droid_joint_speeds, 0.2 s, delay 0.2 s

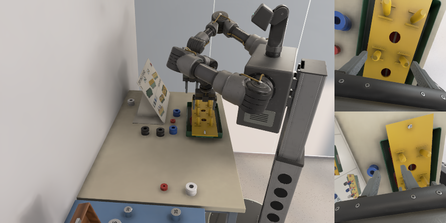R joints 113 28 -120 115 -65 11 -117, 479 -209 149, 0 0 -100, -93 -37 0, 48. L joints 100 -16 -106 103 -62 -4 -41, 372 -135 98, 8 -19 -98, -93 -37 0, 104. Torso joints 770. Base. Camera -10 1181 838, 37 -79 -49, -90 -43 0

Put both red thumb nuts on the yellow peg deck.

[-0.23, -0.64, 0.01, -0.63, 0.07, 0.09, -0.62, 0.56, -0.04, 0.58, 0.12, 0.67, -0.27, -0.05, 1.74, 0.06, 0.000, 0.000, 0.000, 0.00]
